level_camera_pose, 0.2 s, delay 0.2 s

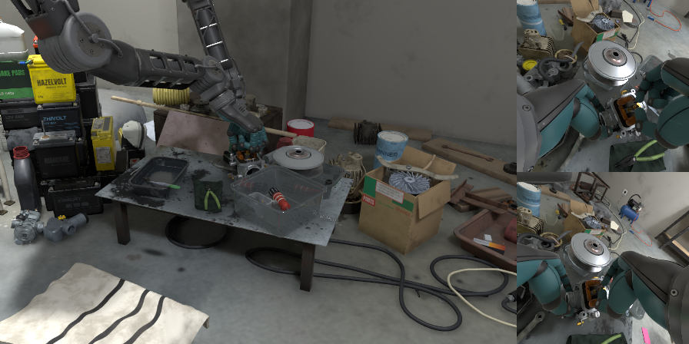R -17 538 1136, 0 100 0, 95 0 -32, 1, tips 18 35 107, 19 59 108, 6 43 74, -10 40 66. L -30 580 1188, -25 66 -71, -88 -46 -11, 17, tips 15 -24 125, 15 -69 125, 7 -43 68, -10 -41 61. Base. Camera 639, 1 46 89, 100 -2 0
R496634534500600500595500468001t500500500i500500500m500500500r500500500 L492645547475566429412454489017t500500500i500500500m500500500r500500500 B500500500

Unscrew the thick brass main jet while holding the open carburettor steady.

R496634534500600500595500469000t500503500i501492500 L492645548475566429412454489002t499496499i500503499
